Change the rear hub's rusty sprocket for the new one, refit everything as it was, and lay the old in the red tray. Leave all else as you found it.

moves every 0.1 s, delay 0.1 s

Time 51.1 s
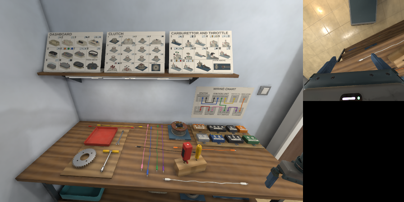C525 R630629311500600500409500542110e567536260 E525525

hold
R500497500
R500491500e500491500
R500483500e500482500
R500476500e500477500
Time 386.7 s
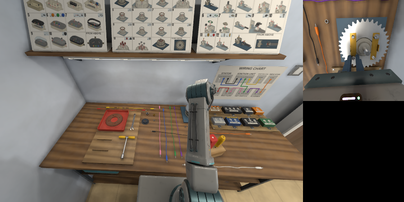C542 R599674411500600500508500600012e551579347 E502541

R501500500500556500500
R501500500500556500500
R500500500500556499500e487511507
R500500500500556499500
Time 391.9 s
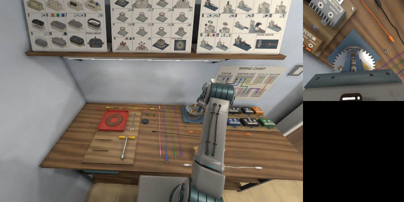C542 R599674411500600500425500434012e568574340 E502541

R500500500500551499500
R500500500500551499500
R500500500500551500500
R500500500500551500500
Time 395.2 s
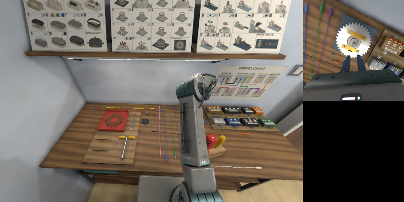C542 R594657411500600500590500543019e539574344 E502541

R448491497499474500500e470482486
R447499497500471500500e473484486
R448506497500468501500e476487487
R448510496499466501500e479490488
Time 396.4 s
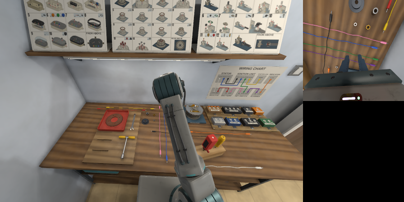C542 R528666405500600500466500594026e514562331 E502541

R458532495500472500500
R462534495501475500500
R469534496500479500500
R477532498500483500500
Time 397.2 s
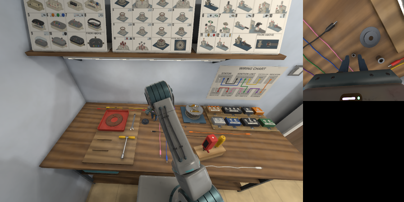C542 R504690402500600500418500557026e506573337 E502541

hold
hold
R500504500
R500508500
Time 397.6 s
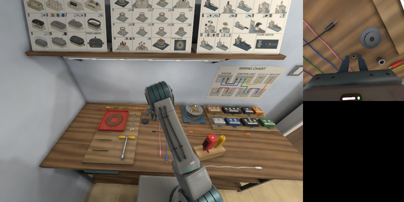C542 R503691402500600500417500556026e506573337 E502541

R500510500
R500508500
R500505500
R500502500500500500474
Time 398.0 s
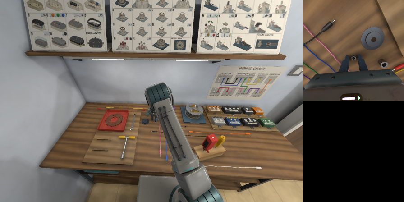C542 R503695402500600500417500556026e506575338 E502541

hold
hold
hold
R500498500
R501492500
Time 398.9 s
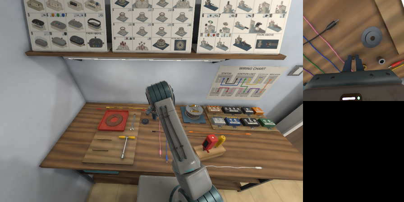C542 R505689402500600500415500553012e508572337 E502541

R535464509500478500500
R540466511499472500500e528486497
R542468512499467500500
R543471512500462500500
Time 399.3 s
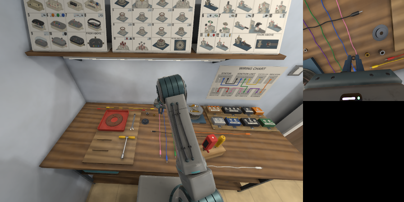C542 R519674406500600500403500523012e519564335 E502541

R545473511500459500500
R547475512500456500500
R548478513500454500500
R548481512500452500500
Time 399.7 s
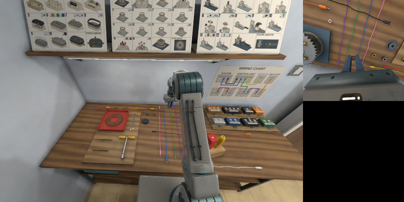C542 R538662412500600500407500464012e534561335 E502541

R549482512500451500500
R550484512500450500500
R550487512500451500500
R551491512500452500500
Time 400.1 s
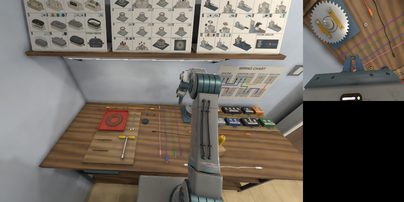C542 R559654417500600500454500411012e550563336 E502541

R552495512500453500500
R552500512500456500500
R550507511500459500500
R545517510500463500500
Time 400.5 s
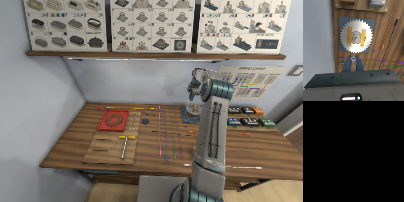C542 R581651423500600500521500402012e565572339 E502541

R539525509500467500500
R527531506500472500500
R517533503501477500500
R507527502501484500500
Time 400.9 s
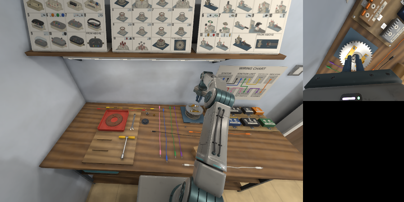C542 R596659426500600499561500421012e575587343 E502541

R503518501500490500500
R500509501
hold
hold
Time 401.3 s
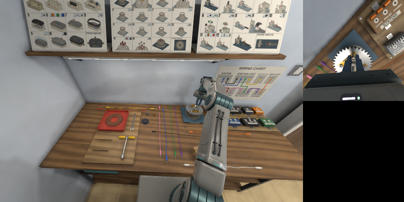C542 R599670427500600500577500436012e577592344 E502541

hold
R500501499
R500503499
R500505499
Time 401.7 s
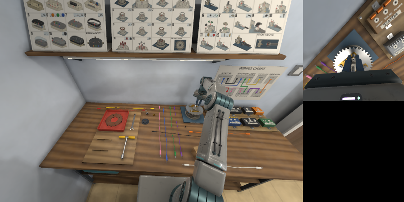C542 R599670427500600500576500435012e577592344 E502541

R500506500500499500500
R500504500
hold
hold
R501502501
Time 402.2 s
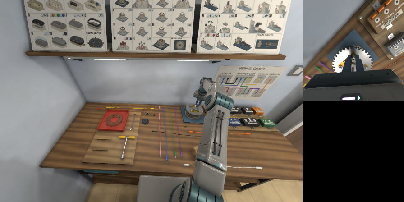C542 R599671427500600500577500436012e577592344 E502541

R501502502
R500501502
R498499500
hold
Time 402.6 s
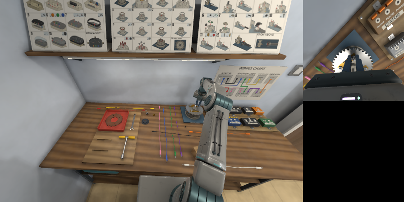C542 R599672427500600499577500436012e577593345 E502541

R499499499
hold
R499500498
R499500498
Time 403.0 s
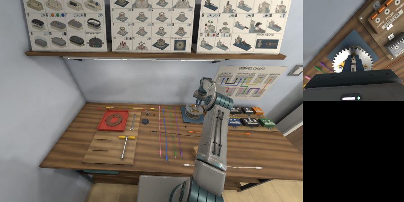C542 R599672427500600500577500436012e577592344 E502541

R500500497500500500500
hold
R501500497
R501500498
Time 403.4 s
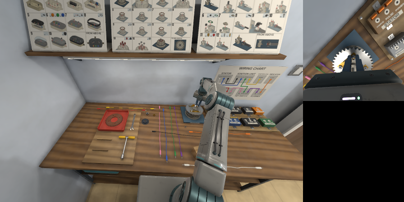C542 R599672427500600501577500436012e577591344 E502541

R502500499
hold
R501500500
R500500501
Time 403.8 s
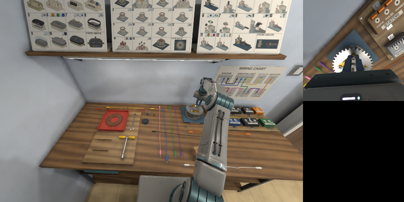C542 R600672427500600500577500436012e577592344 E502541

hold
R499501500
R499501499
R499501499
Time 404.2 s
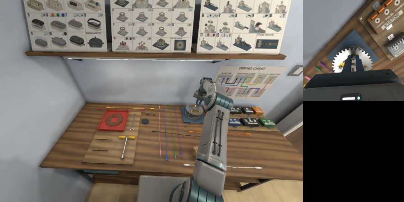C542 R599672427500600500577500436012e577592344 E502541

hold
hold
hold
R500502500
R500503500500504500500
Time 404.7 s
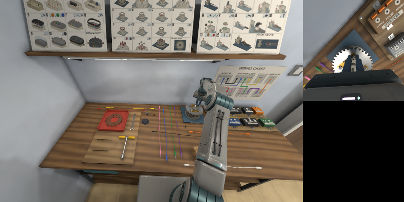C542 R599672427500600500577500436012e577592344 E502541

R500502500500523500500
R500500499500543500500
R500500499500552500500
R500500499500554500500
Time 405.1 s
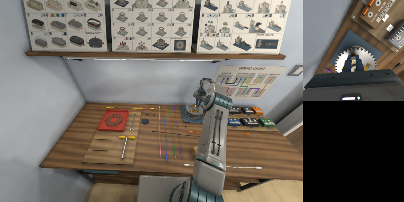C542 R599673427500600500552500415012e576592345 E502541

R500500500500555500500
R500500500500555499500
R500500500500554499500
R500500500500554500500
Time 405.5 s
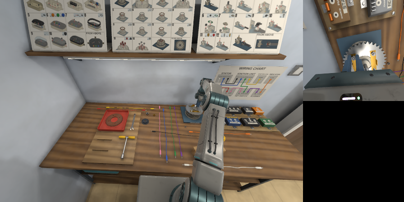C542 R599673427500600500475500403012e573592346 E502541

R500500500500554500500
R500500500500554500500
R501500500500555500500
R501500500500555500500
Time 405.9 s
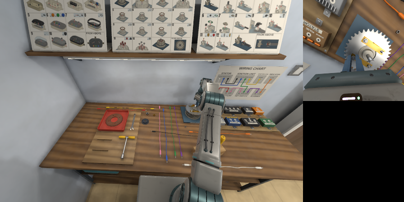C542 R599673427500600500413500451012e570592347 E502541

R501500500500555499500
R501500500500554499500
R501500500500554499500
R501500501500555499500
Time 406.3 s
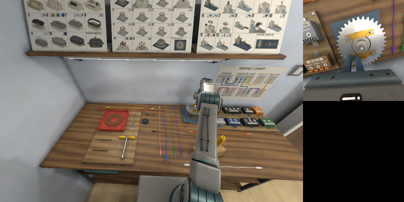C542 R599673427500600500404500529012e567592348 E502541

R501500500500555499500e490503504
R501500500501554499500
R501500500501554499500
R501500500500555500500
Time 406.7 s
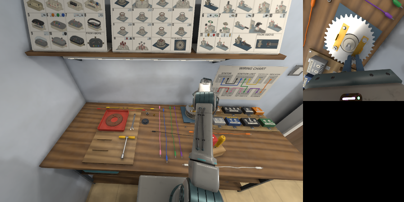C542 R599673427500600500446500584012e563593350 E502541

R501500500500555500500
R501500500500555499500
R502500500500555499500
R502500500500551499500
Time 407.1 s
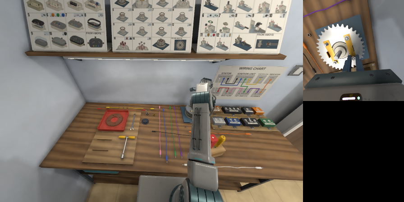C542 R599673427500600500534500594012e561594351 E502541

R502500500500532499500
hold
hold
hold
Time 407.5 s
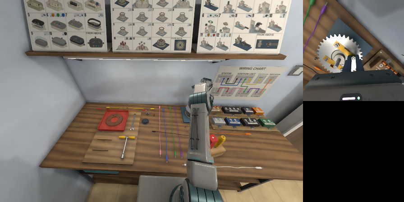C542 R599673427500600500574500567012e560595352 E502541

R501500500500498500510
R501500500500494500506
R501500500500484500500
R500499500501473500500
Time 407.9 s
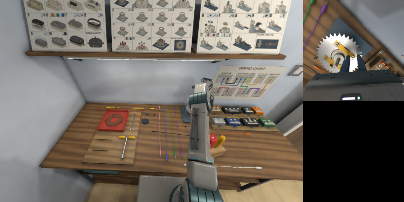C542 R600673427500600500573501568021e560596351 E502541

R500499500500461500500
R499500500500452500500
R499501500500448500500
R500500499500447500500
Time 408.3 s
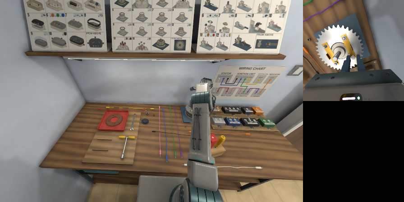C542 R599673427500600500526500597018e561594351 E502541

R501500499500447500500
R500499500500447500500
R500499500499447500500
R500499500499448500500
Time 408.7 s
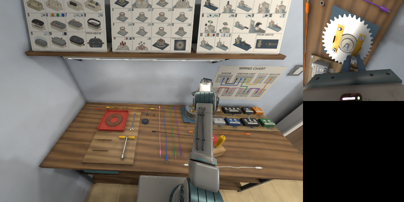C542 R600673427500600500459500591018e564592349 E502541

R499501500500448500500e503498499
R500500500500447500500
R499500499499447500500
R500500500499448501500
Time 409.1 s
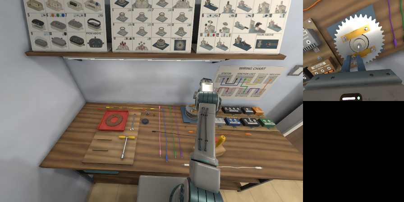C542 R599673427500600500404500526018e566592349 E502541

R500500500500448501500
R500500500500447500500
R499499500500447500500
R500500500500447500500
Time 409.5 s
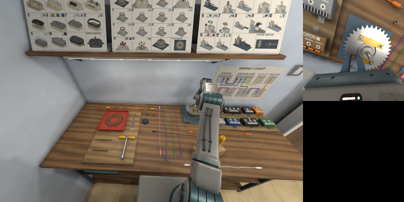C542 R599673427500600500413500451018e569592347 E502541

R500500500500448500500
R500500500500449500500
R500499500500455500500
R500500500500463500500
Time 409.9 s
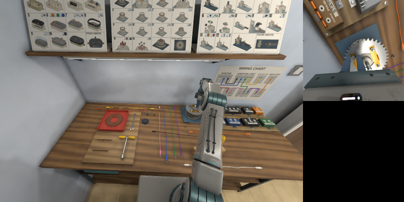C542 R599673427500600500472500404018e572592346 E502541

R500500500500471500500
R500500500500478500482
hold
R500500500500501500500
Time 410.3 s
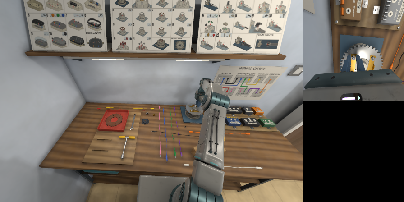C542 R599673427500600500517500401012e574592345 E502541

R500500500500515500500
R500500500500527500500
R500500500500540500500
R500500500500548500500
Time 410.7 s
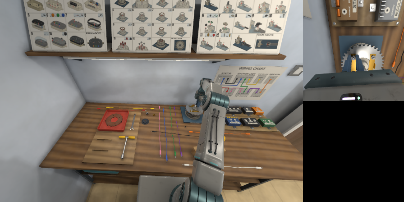C542 R599673427500600500505500400012e574592346 E502541

R500500500500551500500
R500500500500552500500
R500500500500553500500
R500500500500553499500
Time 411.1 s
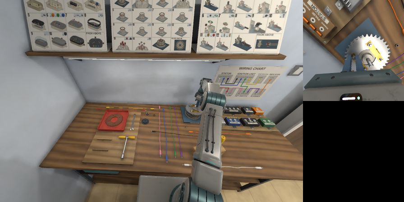C542 R599673427500600500432500427012e571592347 E502541

R500500500500552499500
R500500500500552500500
R500500500500552500500
R500500500500552500500
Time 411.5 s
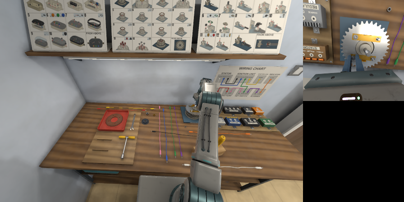C542 R599673427500600500400500496012e568592348 E502541

R500500500500553499500
R500500500500553499500
R500500500501552499500
R501500500501552500500
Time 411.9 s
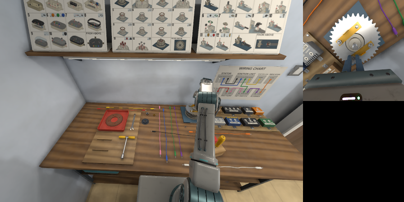C542 R599673427500600500426500567012e565593349 E502541

R501500500500553500500
R501500500500553500500
R501500500500552499500e490504504
R500500500500552499500
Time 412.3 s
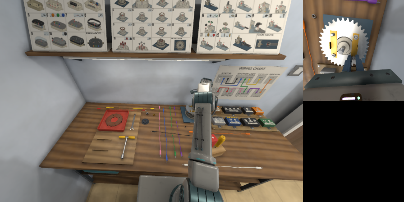C542 R599673427500600500485500599012e563594350 E502541

R500500500500552499500
R500500500500549499500
R501500500500531500500
R501500500500512500500
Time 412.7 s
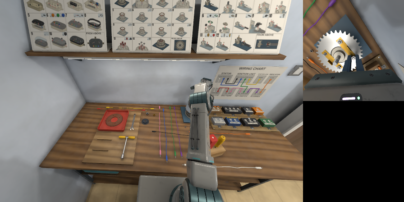C542 R599673427500600500564500577012e559595352 E502541

hold
hold
R501500500500497500510
R501500500500493500506
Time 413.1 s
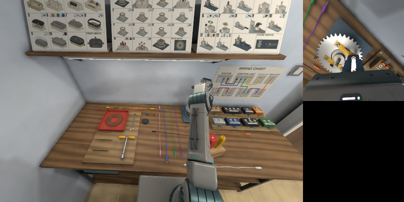C542 R599673427500600500572501569012e559596352 E502541

R500500500500484500500
R499500500500473500500
R499500500500461500500
R501500500500452500500
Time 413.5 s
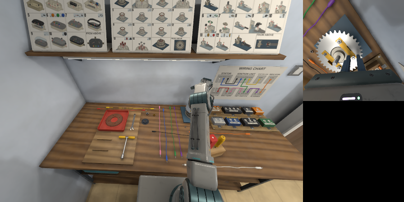C542 R599673427500600500554500584018e560595351 E502541

R500499500500448500500
R499499500500448500500
R500500500500448501500
R500500500500447501500
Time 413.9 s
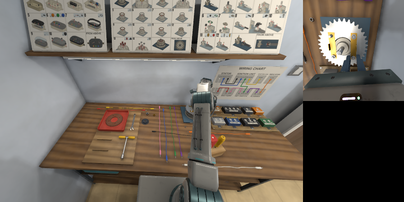C542 R599673427500600500484500599018e562593350 E502541

R500500500500447500500
R500500499500447500500
R500500499499448500500
R500500500499448500500
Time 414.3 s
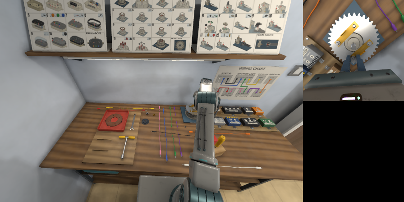C542 R599673427500600500419500558018e565592349 E502541

R499500500500447500500
R499500500500447500500
R501500500500448500500
R500500500500448500500
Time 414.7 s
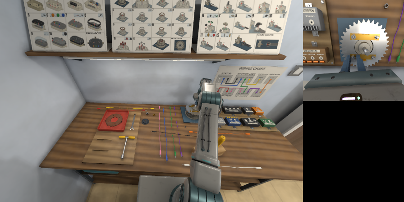C542 R599673427500600500401500484018e568592348 E502541

R500500500500447500500
R500499500500447500500
R500500500499447500500
R500500500499449500500
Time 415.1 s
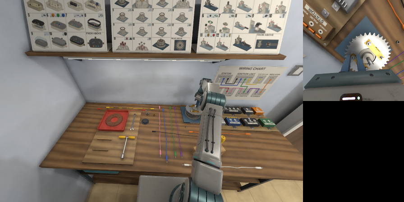C542 R599673427500600500441500419018e571592347 E502541

R500500500500455500500
R500500499500463501500
R500500499500471500500
R500500500500478500482
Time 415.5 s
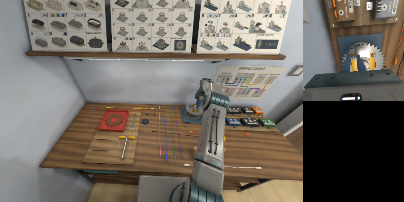C542 R599673427500600500503500400018e574592346 E502541

hold
R500500500500502500500
R500500500500516500500
R500500500500527500500
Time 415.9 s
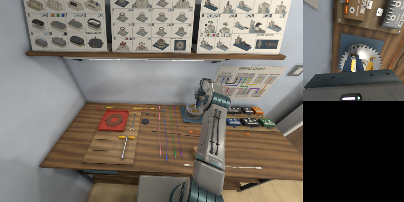C542 R599673427500600500521500402012e575592345 E502541

R500500500500539500500e491500504
R500500500500548500500
R500500500500552499500
R500500500500553500500
